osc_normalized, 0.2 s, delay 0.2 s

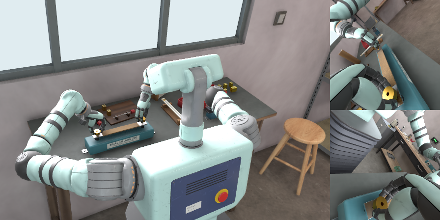R 530 -101 948, 0 0 -100, -55 84 0, 21, tips 13 22 104, 18 55 105, 4 56 105. L 525 110 942, 0 1 -100, -21 98 1, 22, tips 12 -21 104, 18 -56 106, 3 -55 105. Base. Camera -503 450 1787, 70 -45 -56, -49 -87 9

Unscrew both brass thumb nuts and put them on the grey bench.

[0.000, 0.000, 0.000, 0.000, 0.000, 0.000, 0.85, 0.000, 0.000, 0.000, 0.000, 0.000, 0.000, 0.000, 0.000, 0.000, 0.001, 0.000, -0.004, 0.008, 0.007, 0.658, 0.85, 0.001, -0.001, 0.006, 0.000, 0.000, 0.000, 0.000, 0.000, 0.000, 0.000, 0.000, 0.000]
